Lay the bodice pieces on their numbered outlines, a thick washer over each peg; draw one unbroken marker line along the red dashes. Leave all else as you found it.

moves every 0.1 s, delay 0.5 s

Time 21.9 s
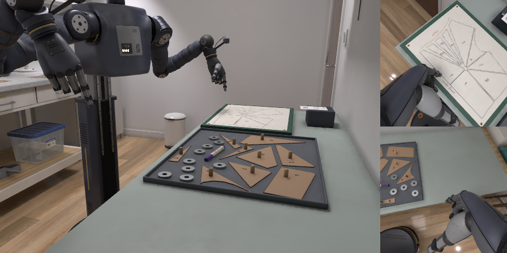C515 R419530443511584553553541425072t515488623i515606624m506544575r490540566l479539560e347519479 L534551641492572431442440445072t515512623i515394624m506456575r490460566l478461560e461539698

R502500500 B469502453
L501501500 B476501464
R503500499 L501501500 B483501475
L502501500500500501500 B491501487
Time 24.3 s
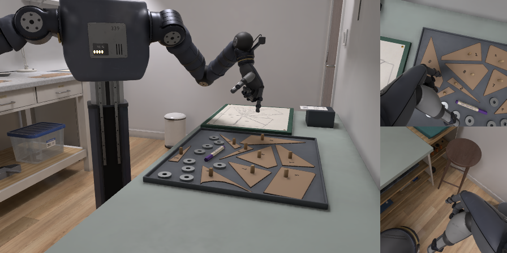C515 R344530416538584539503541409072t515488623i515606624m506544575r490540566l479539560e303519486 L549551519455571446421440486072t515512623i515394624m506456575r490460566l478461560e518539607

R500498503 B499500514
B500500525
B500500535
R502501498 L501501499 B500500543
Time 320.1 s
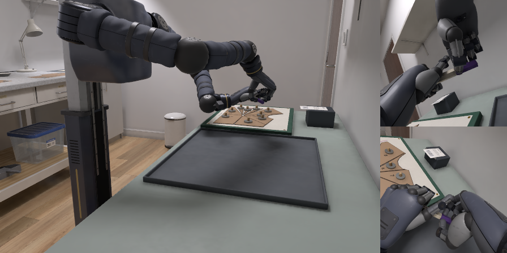C515 R564558547487597520597508524001t519535606i519557608m506545563r490543556l478542550e498511466 L572562563588548499452587488000t566405579i523455571m505454566r488455560l471456554e510536638

Lm500499501
hold
hold
hold
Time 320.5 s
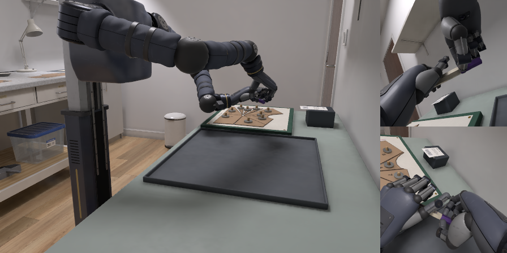C515 R564558546487597520597508523001t518535606i519557608m506545563r490543556l478542550e498511465 L572562564588548498452587488000t564404579i522444587m505441592r488447585l471451574e510535638

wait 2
L500499500
L501495502
L502490504
L504483507
L505479509
L504482508
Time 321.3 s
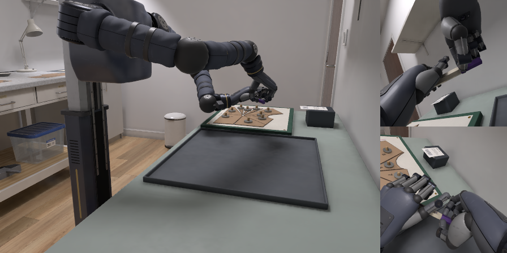C515 R564558546487597520597508523001t518535606i519557608m506545563r490543556l478542550e498511465 L572562564588548498452587488000t564404579i522441588m505440593r488444588l471449576e510535638

L503487505
L502493502
Rt502509496i502490494
hold
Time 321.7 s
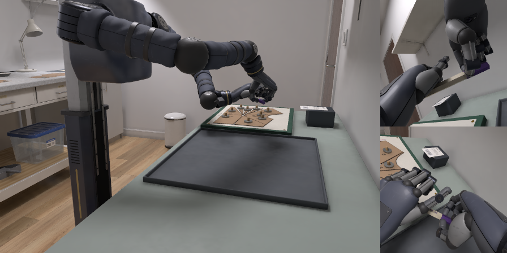C515 R564558546487597520597508524001t518535606i519557608m506545563r490543556l478542550e498511465 L574557566588548498452587488000t564404579i522441588m505440593r488444588l471449576e510531642

hold
R495504495500502500500 L499500503498498501500
R490508488500504500500 L498499506496496503500
R482514478500508500500 L498496510494493506500
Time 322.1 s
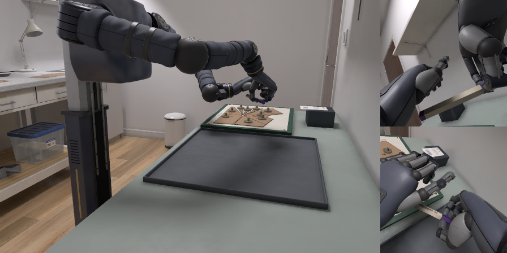C515 R564558546487597520597508524001t518535606i519557608m506545563r490543556l478542550e498511465 L575552568588548498452587488000t564404579i522441588m505440593r488444588l471449576e510529643

R475519469499511499500 L497495514491490508500
R470522465499512499500e481513464 L496495517489489508500e501496502
R469521464499512499500i498489493e479513465 L496495518489488509500
R470520465499513499500e477514468 L496494518489488510500
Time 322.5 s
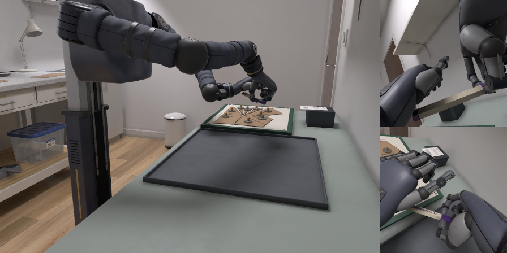C515 R563559545488597520597508522001t518535606i523556608m506545563r490543556l478542550e497512462 L575552569587549499451586485000t564404579i522441588m505440593r488444588l471449576e510529643

R470519466499513500500e476514471 L496494519489488510500
R470518466499513500500e475513473 L496494519489487509500
R471516466499513499500e475512475 L496495519489487509500
R471515467499513499500t503509496e474511477 L496495519489488509500
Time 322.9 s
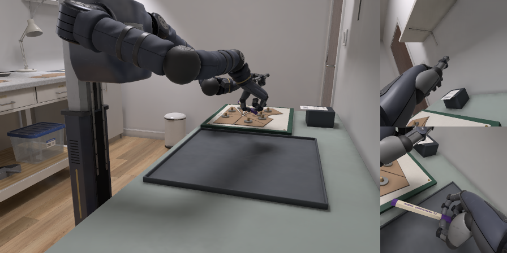C515 R552567532493598521600506505001t518535606i523556608m506545563r490543556l478542550e489518447 L573551576581559503445577466000t564404579i522441588m505440593r488444588l471449576e510527645

R472513468499513499500e474510479 L496494519489488509500
R472511469499513499500e474508481 L496494519489488510500
R472510469499513500500e474507482 L496495519490488510500
R473509469499513500500e474506483 L496495519490488509500
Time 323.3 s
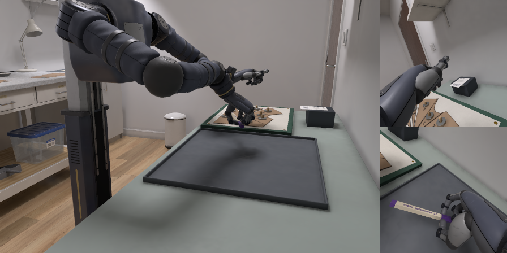C515 R539575517499598521599505485001t518535606i523556608m506545563r490543556l478542550e478524435 L571549584570571506444561444000t564404580i522441588m505440593r488444588l471449576e510525646

R474508471499513499500e475505485 L495495519489488509500
R478507476499511499500 L495495520489488510500e496483510
R484507482499508500500 L495495520489488510500e496481510
R490511490499505500500 L496495520489488509500e494483510
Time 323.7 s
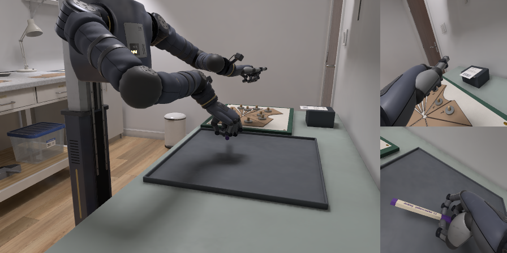C515 R526581502505598520594502466001t519534606i523556608m506545563r490543556l478542550e466528426 L569547593558581505448541425000t564404580i522441588m505440593r488444588l471449576e509521649

R496514496 L496496520489488509500e492483511
R499515499 L496496520489488510500
R500514500 L495495520489488510500
R500511500 L495495520489488510500
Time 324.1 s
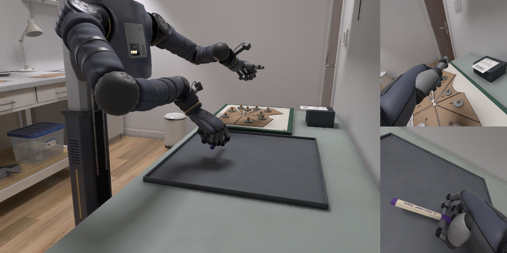C515 R516584491509598517586501449001t519534606i523556608m506545563r490543556l478542550e456530421 L567545601545589500458521411000t564404580i522441588m505440593r488444588l471449576e507514654

R500507500t502507497i497491494 L495495520489488510500
R500503500t501503499i499497498 L494496520488488509500
Rt500499500i501500500 L494496521489488509500
Rt499498500i503502500 L494495521489488510500
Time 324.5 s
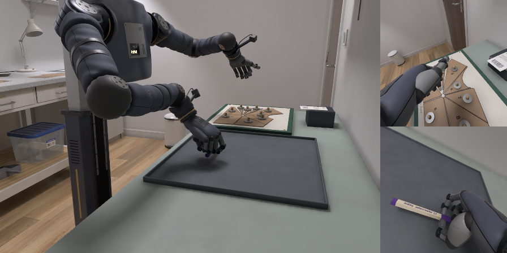C515 R514590489510598516585500447001t519534606i523556608m506545563r490543556l478542550e454532421 L565543609533594491474500403000t564404580i522441588m505440593r488444588l471449576e503506659

R500500500t500497500i502503500 L494495520488488510500
Rt500496500i501504500 L494496520489488509500
Rt499492500i499511500m500499505r500498504l500499503 L494496520489488509500
Rt498495499i497509500m500500506 L493496520489489509500
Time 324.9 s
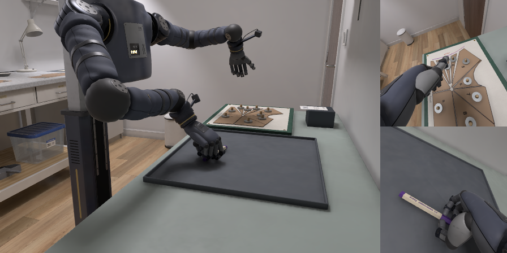C515 R514593489510598516585500447003t520533607i522557608m506545563r490543556l478542550e454533422 L562542619520595478496479402000t564404580i522441588m505440593r488444588l471449576e497494663

R500499500i496506500m500500506r500498507l501498506 L494497518490490508500
R500493500t499500500m500500506r500500504l501499503 L495498513492492506500
R500486500i498500500m500499505r500500502 L497498508495495504500
R502478500i498500500r500500502l500500502 L499498504498498502500
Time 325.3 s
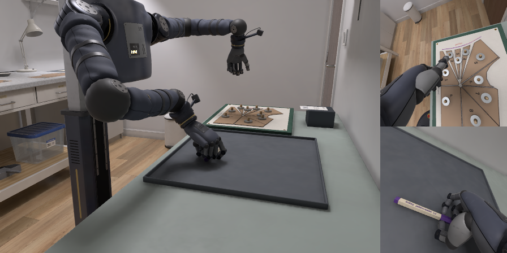C515 R514593489510598516585500447009t519529607i523561608m506545563r490543556l478542551e454533422 L559540626513593467516465408000t564404580i522441588m505440593r488444588l471449576e491480665

R507473500l500500503e510488498
R520475501m500500501r500500502l500500502e517487501 L500500500
R533478502r500500502l500500502e522488506
R541479503e525488510
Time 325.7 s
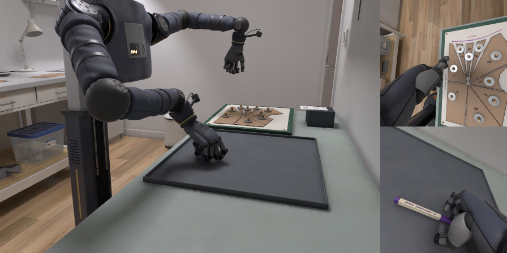C515 R514591489510598516585500447016t517525606i519569608m506544572r490541562l479540556e454532421 L557539633509589455532455417000t564404580i522441588m505440593r488444588l471449576e488475666

R543479503e525488511
R534483502
R521489501
R510494500
